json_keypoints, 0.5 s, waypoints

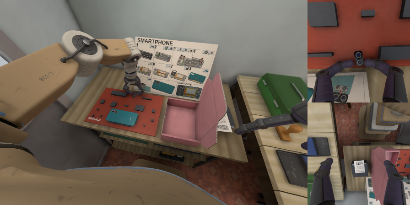R 254 -240 276, 0 0 -100, 0 100 0, 126, tips 0 -74 146, 0 74 147. L 508 250 7, -5 0 -100, -4 100 0, 23, tips 0 21 130, 0 -19 130. Base. Camera 94 18 543, 57 15 -80, 25 -97 0
{"right": {"points": [253.9, -240.0, 396.3, 253.6, -313.1, 276.4, 253.6, -167.0, 276.3], "thumb": [0.0, -74.4, 146.1], "index": [0.0, 73.6, 146.7]}, "left": {"points": [514.6, 249.7, 126.7, 507.5, 271.6, 6.9, 509.4, 228.3, 6.7], "thumb": [0.0, 20.5, 130.0], "index": [0.0, -19.4, 130.4]}, "base": [0.0, 0.0, 0.000]}

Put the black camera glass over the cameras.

{"right": {"points": [254.0, -239.8, 396.2, 253.7, -312.9, 276.3, 253.7, -166.8, 276.2]}, "left": {"points": [514.6, 250.0, 125.8, 507.9, 265.5, 6.0, 509.2, 235.1, 5.9], "thumb": [0.0, 14.5, 130.0], "index": [0.0, -14.4, 130.4]}, "base": [0.1, -0.2, 0.000]}
